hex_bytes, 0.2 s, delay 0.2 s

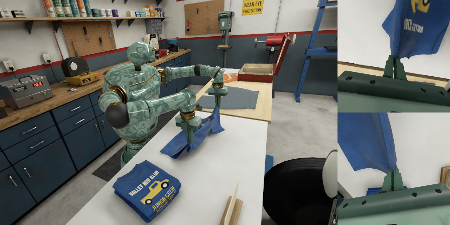R 61 490 669, 4 100 -3, 84 -5 -55, 4. L 286 490 1025, 5 100 -4, -84 6 54, 5. Base. Camera 631, -4 45 89, 100 8 0

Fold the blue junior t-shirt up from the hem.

80D9046937218097D0FFF7F372A68C8CF7F47CFF1D800800800
